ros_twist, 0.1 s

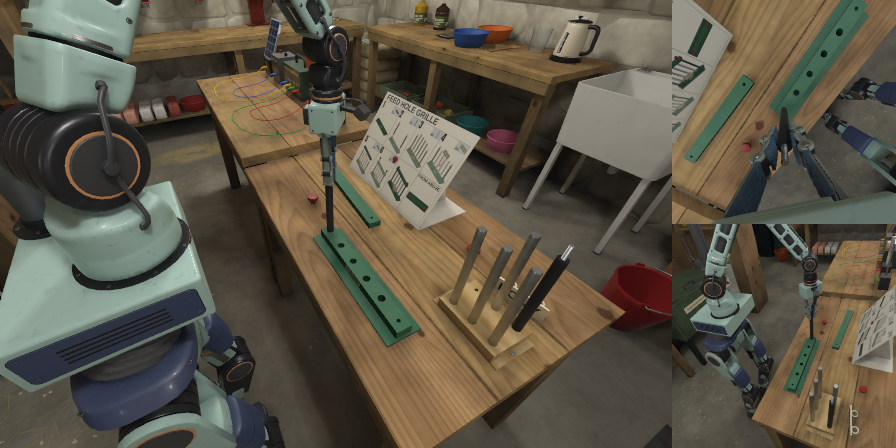R 435 163 219, 0 0 -100, -68 -74 0, 19. Base. Camera 124 -415 621, 37 66 -65, 86 -50 -1

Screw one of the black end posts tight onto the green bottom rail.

twist: {linear: {x: 0.000, y: 0.000, z: 0.000}, angular: {x: -0.03, y: -0.02, z: -2.00}}
gripper: {position: 0.000}
cmd_vel: {linear: {x: 0.000, y: 0.000}, angular: {z: 0.00}}
